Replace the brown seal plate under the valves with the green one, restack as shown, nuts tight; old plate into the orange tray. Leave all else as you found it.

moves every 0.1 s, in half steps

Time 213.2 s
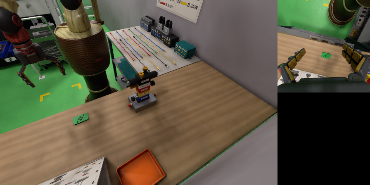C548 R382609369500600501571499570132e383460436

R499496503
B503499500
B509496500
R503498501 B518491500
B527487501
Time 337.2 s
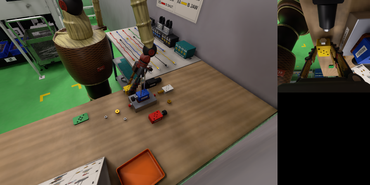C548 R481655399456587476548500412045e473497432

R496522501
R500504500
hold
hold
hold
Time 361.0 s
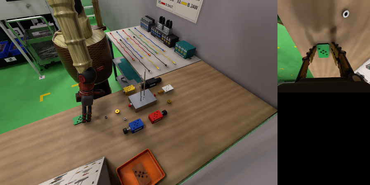C548 R419657346471594483548499412054e423496398

hold
hold
hold
hold
R498478505
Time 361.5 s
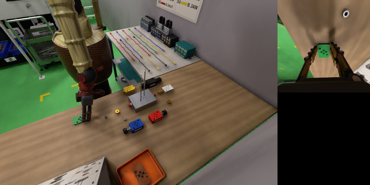C548 R419657346471594483548499412049e423496398

R498454505
R500420500
R501400504
R515388506
R532390512501500502500
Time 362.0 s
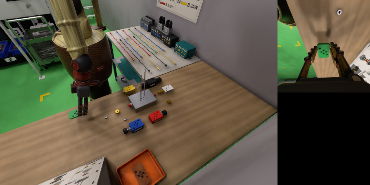C548 R420639347471594483548499412049e420482406

R560402519
R581416527501498502500
R595428530
R599434535
R602438537
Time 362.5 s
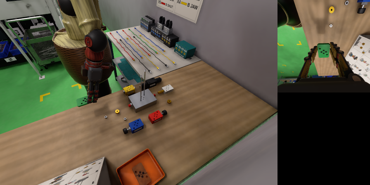C548 R439619353470594482549499413049e426470418

R602440537
R602442539501498497500
R602442539
R600440539
R600438537502500499500
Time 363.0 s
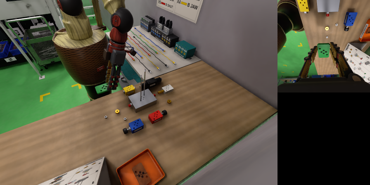C548 R464605362470594482550499413049e433465428

R597436540
R597438540
R599442542502498499500
R601448541
R605466540
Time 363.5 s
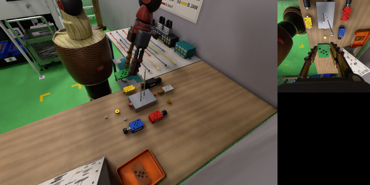C548 R489591373470594482550500414049e441463434

R604486536
R588506529
R566512519
R534510512
hold
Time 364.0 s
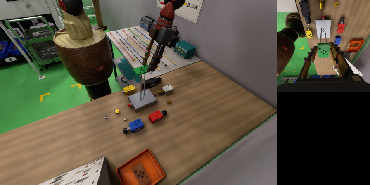C548 R509592379469594483550501414049e453469434

R496496501
R496496499499498498500
hold
hold
hold
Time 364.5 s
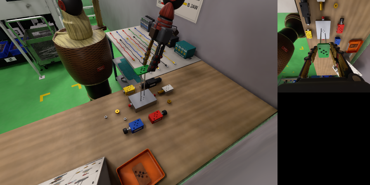C548 R509592379471594482551500414049e452469434

hold
hold
R494494500
R493494498
hold
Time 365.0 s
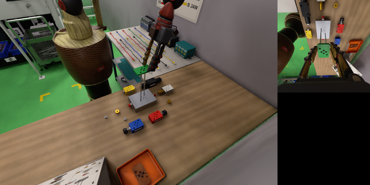C548 R509592379471594482551500414049e452468434

hold
hold
R496506501
R496514501
R496520501
R500518500
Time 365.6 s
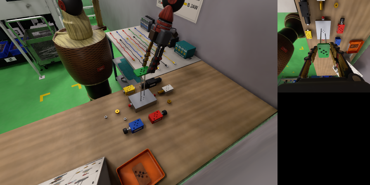C548 R509595379470594482551500414049e453470434

hold
hold
hold
R496504499
R496496499
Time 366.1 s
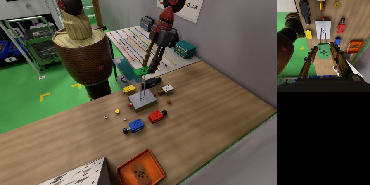C548 R509595379470594483551501414049e454470433

R496488499
R496480501
R494478502
hold
hold
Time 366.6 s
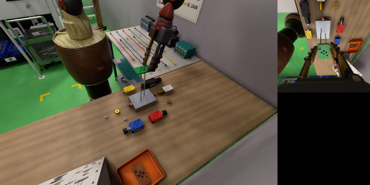C548 R509592379471594482551500414049e452468434

hold
hold
hold
R498506501500502500500
R500518500
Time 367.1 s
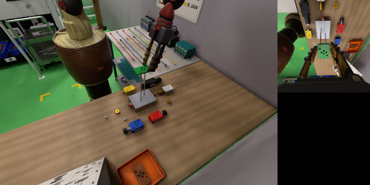C548 R509593379471594482551500414049e452469434

R499526498500502500500
R499524498
R496514499
R496502499
hold
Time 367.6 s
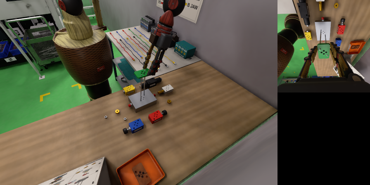C548 R510598379470594483550500413049e455471433

hold
R496518499
R496540499
R496562499
R497566499
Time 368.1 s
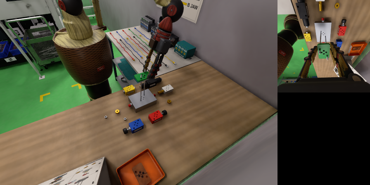C548 R510605379470594483550500413049e457475431

R496568499
R496568499
R496568499
R496568501
R496568501
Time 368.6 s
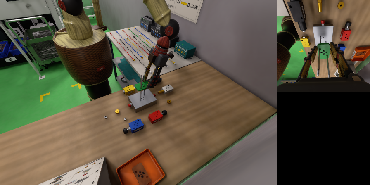C548 R509623379470594483550500413049e463484428

R496568501
R496568501
R496566501
R498560501
R498554501500500500514
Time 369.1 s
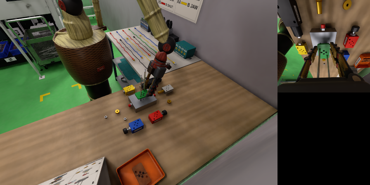C548 R509640379470594483550500413049e469495425

R498540501
R497526499499500498500
R496510499
hold
hold
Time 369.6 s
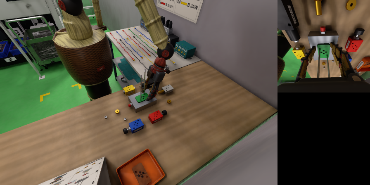C548 R509647379471594483550500413062e471499423

hold
hold
hold
R502490506
R510480511501502502500
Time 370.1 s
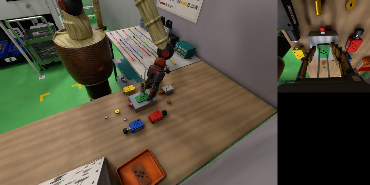C548 R510646379471594483550500413062e471499424

R522464516500504500500
R529456515500504500497
R532448506500502500500
R528450490499502504500
R522456459498500505500
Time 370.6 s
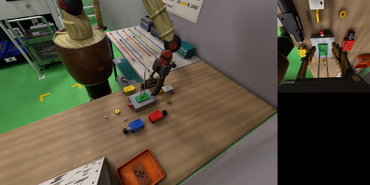C548 R517636381469594483548500412061e472496426

R512468430498500507500
R495482406496500508500
R479496397496502508500
R465508398496500506500
R452516404496500506500
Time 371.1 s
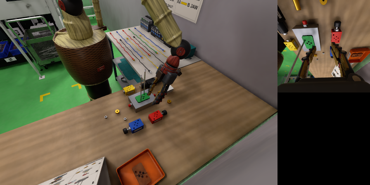C548 R516634359463591481547501412060e473502416

R439524415494500506500
R431530424494500508500
R428536428494498508500
R433536428494498506500
R446528436493500505500
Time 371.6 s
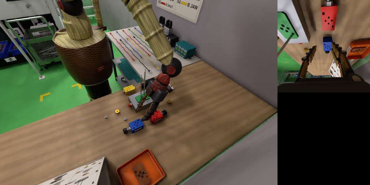C548 R501642339458588478547501412060e469510405

R462520452495500504500
R482508472
R490502491
hold
hold
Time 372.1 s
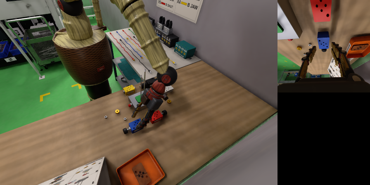C548 R496645332456587477547500412060e468513401

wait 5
R498496501
hold
hold
R498520501
R498542501500500500474
